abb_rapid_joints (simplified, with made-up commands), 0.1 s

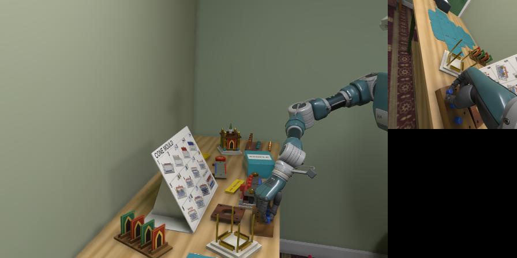R joints 69 -4 -97 64 -136 50 -127, 579 230 60, 0 0 -100, 85 53 0, 3, tips 16 35 125, 15 61 125, 6 44 64, -10 42 58, -22 41 52. Torso joints 761. Base. Camera 878 1292 617, -4 -97 -24, -100 3 3
MoveAbsJ [69.3,-3.8,-97.2,63.6,-136.2,49.7,-127.0], v10, fine, tool0;
g_MoveTo 2.8;
Set_thumb [16.0,34.8,124.6];
Set_index [15.5,61.0,125.2];
Set_middle [6.3,44.2,64.5];
Set_ring [-10.4,41.7,57.6];
Set_little [-21.7,41.1,52.5];
Set_torso [760.5];
Set_base [0.0,0.0,0.0];

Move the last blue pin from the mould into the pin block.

MoveAbsJ [69.3,-3.9,-97.3,63.4,-136.2,49.6,-127.1], v10, fine, tool0;
g_MoveTo 5.4;
Set_thumb [15.9,32.8,124.5];
Set_index [15.6,62.1,125.0];
Set_middle [6.2,44.1,65.1];
Set_ring [-10.6,41.9,57.3];
Set_little [-20.7,40.3,53.3];
